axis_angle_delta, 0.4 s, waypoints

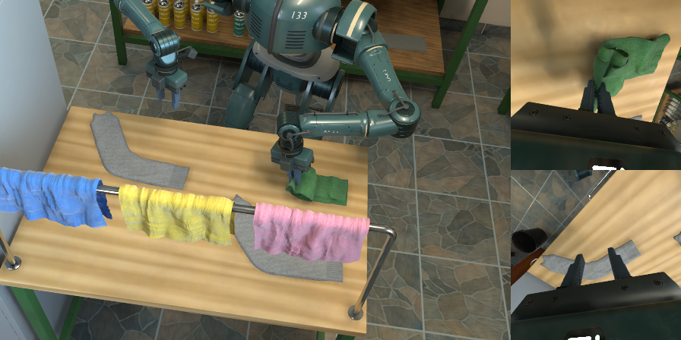R 447 -178 974, 0 0 -100, 17 99 0, 44. L 434 232 852, 1 23 -97, 3 97 23, 8. Base. Camera 1440 508 2210, -57 -23 -79, -45 89 7

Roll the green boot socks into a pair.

right position: 0.0 0.0 0.0
left position: -0.6 1.2 1.3; rotation: -0.95 -0.04 0.32 14.8; gripper: 0.6
base: 0.0 0.0 0.0
